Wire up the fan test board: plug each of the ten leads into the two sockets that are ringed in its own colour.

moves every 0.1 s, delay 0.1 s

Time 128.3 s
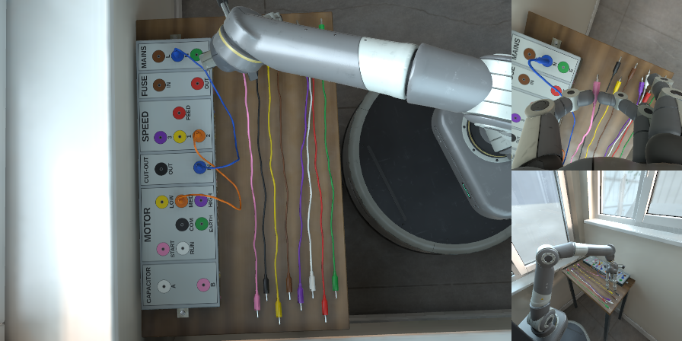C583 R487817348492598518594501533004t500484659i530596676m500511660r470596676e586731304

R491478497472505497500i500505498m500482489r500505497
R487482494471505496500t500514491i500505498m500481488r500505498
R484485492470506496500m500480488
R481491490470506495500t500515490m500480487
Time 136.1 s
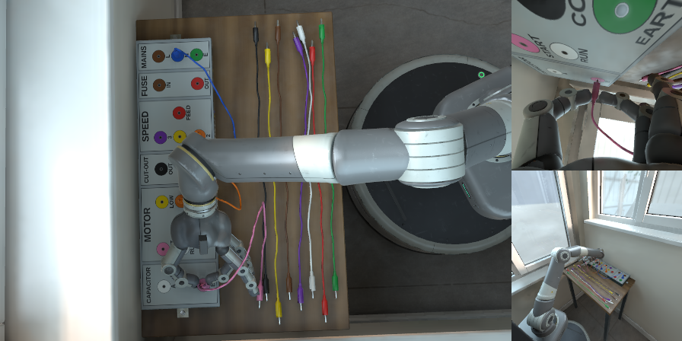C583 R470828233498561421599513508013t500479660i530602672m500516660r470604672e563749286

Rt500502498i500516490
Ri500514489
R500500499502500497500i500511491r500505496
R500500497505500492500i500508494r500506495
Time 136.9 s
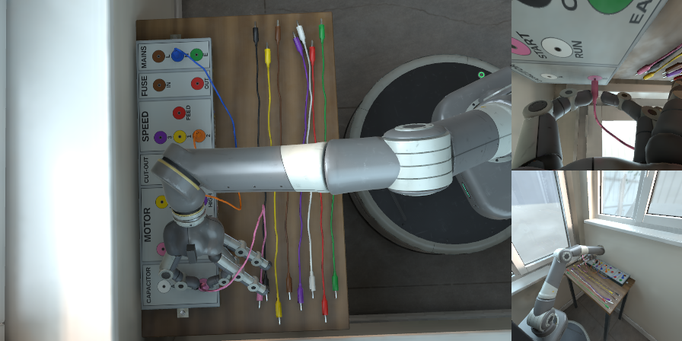C583 R470828232510568427600494508012t500481658i530625657m500517660r470617663e559753284

R500498497505500492500r500505496
R500499499502500497500r500505496
hold
R500500500
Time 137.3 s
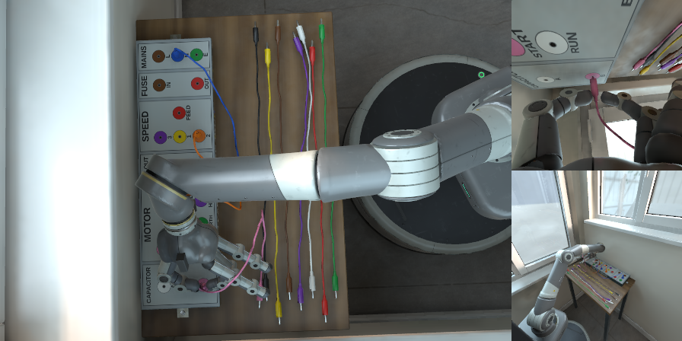C583 R470827231516571432599484507012t500481658i530624657m500517660r470623659e555758282

Rt500501499
hold
Rt500505500m500495500
R500500499t500505500
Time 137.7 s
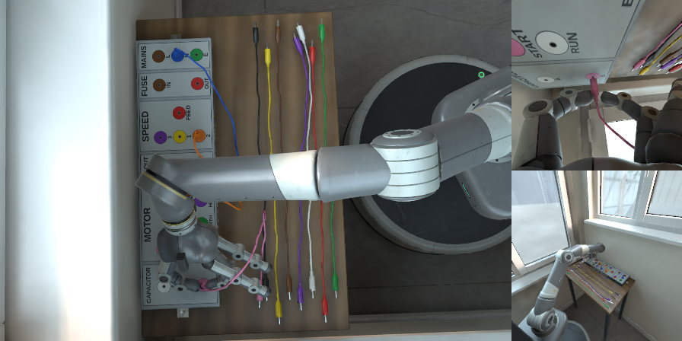C583 R470827231516571432599485507011t500482658i530624657m500516660r470625657e555758282

Rt500499500m500495500
R501501499m500494500
R501502499t500506497i500498501m500491495r500498502
R500504499t500515492i500495505m500479486r500494505
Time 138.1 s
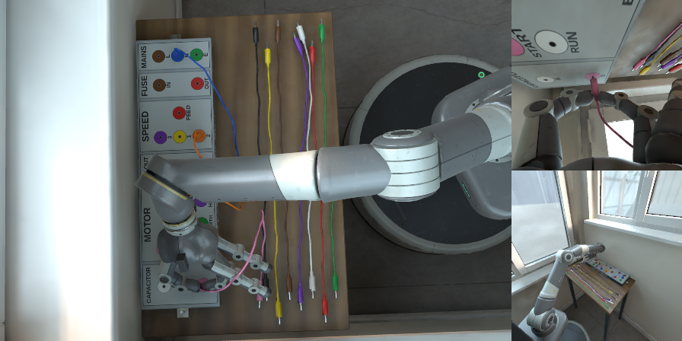C583 R470827231516571432599485507006t500482658i530624657m500511661r470625657e555758282

R500506500t500523486i500493506m500470476r500493506
R500508500t500524485i500492506m500468474r500493506
R500510500i500492506r500492506
R500513500i500492506m500467474r500492506
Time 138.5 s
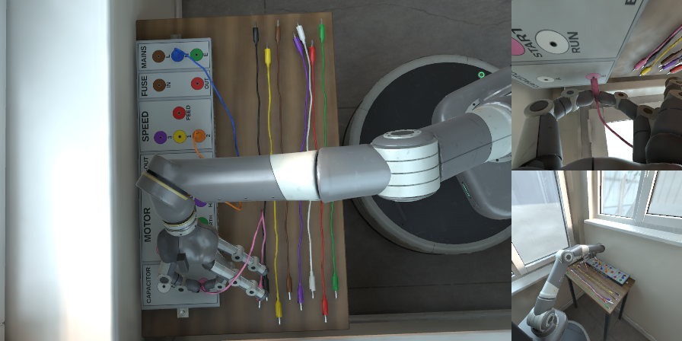C583 R470828230516571431599485507005t500483658i530616664m500512660r470618663e555758282

R500515500i500492505r500492506
R501516501i500492505r500492505
R501515500i500492505
Rt500523484i500492505r500497502
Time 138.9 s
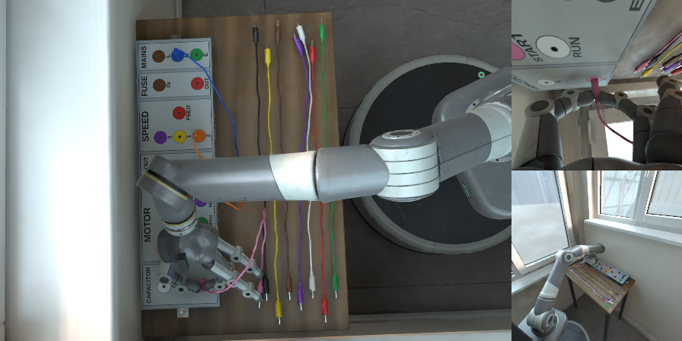C583 R469829230515571431599486507004t500484658i530607670m500512660r470608670e555759282

Ri500492505r500495503
hold
Ri500497501r500497501
Rr500499500
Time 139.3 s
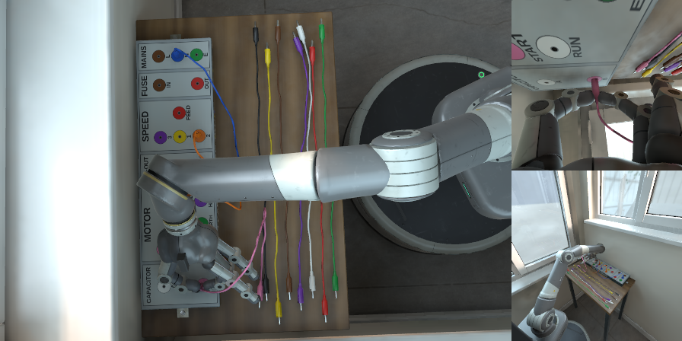C583 R469829230515571431599486507004t500484658i530599675m500512660r470602673e555759282

R501510500r500498501
R502503501i500498501r500496502
R502500501t500520487i500502499m500471479r500500499
Rt500510493i500515492m500486490r500513492
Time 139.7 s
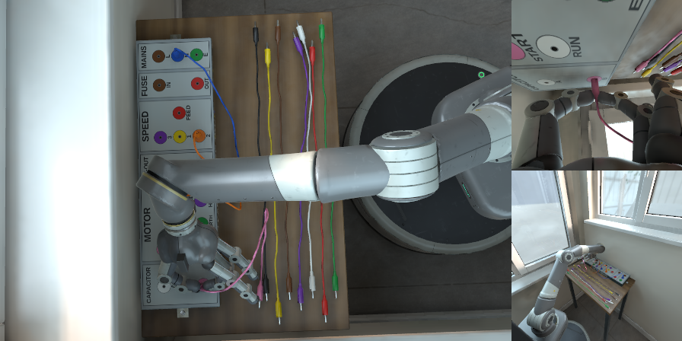C583 R470829230516571431599485507004t500484658i530597675m500511660r470599675e555759282

Rt500499498i500521486m500502498r500519488
Rt500497499i500521486m500507499r500520487
Rt500497499i500515488m500508500r500514489
Rt500497500
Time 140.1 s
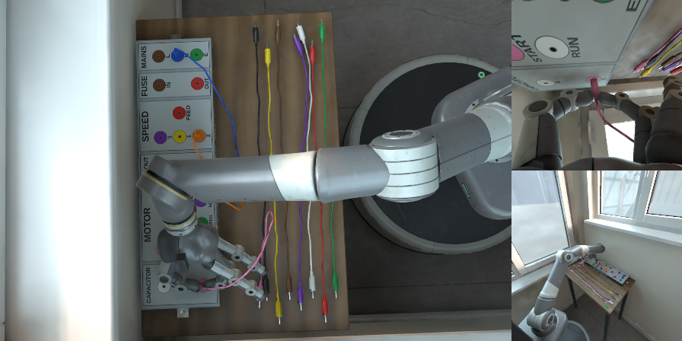C583 R470829231516571431599485507009t500482657i530619662m500514659r470619662e555759282

Rm500502501
Ri500504496r500502498
R500494505
R499486513
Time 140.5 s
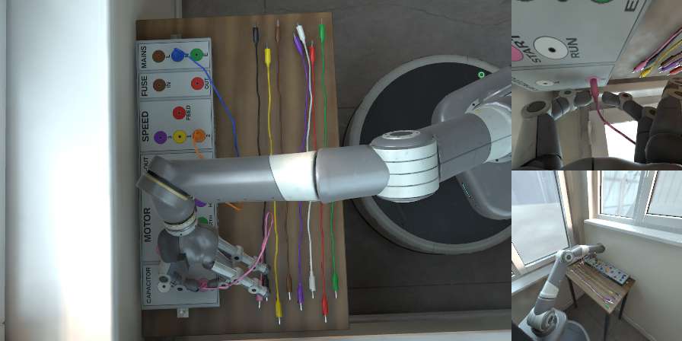C583 R470829231516571432599484507015t500480657i530621660m500518660r470624657e555758282

R498478519t500500501i500503497
R499475522i500503497
R506474517501502499500
R515475509502505499500i500503497
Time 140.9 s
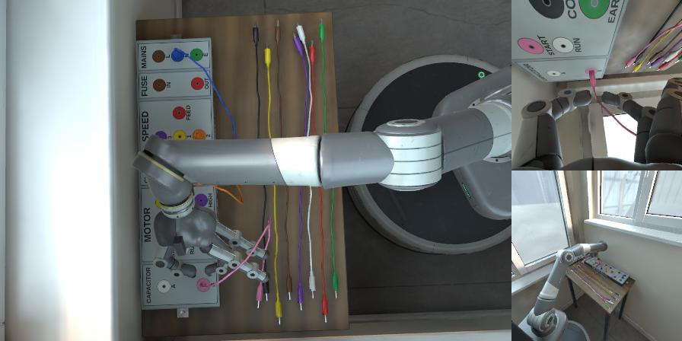C583 R470818240515571432599484505015t500479658i530620661m500518660r470624657e558754286

R529481495503508499500
R540492484504511499500
R545503478505513499500i500503497
R545516477505514499500
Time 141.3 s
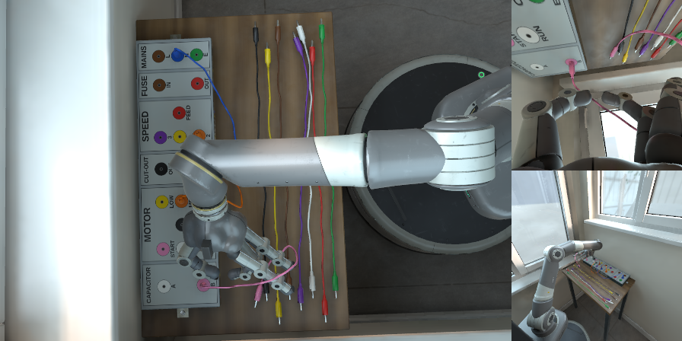C583 R484813236507574433598483491015t500479658i530619662m500518660r470624657e572743284

R538528481504512499500i500503497
R525538488503508499500i500507494
R512539495502504499500i500507494
R504529498
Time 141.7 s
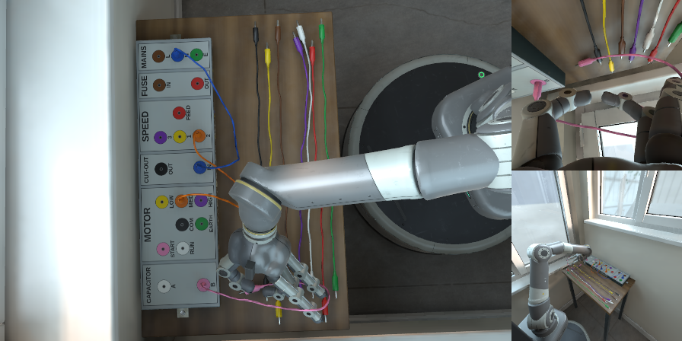C583 R497827229497577436595483475015t500479658i530620661m500518660r470624657e589734283

R502516499
hold
R500501501
hold
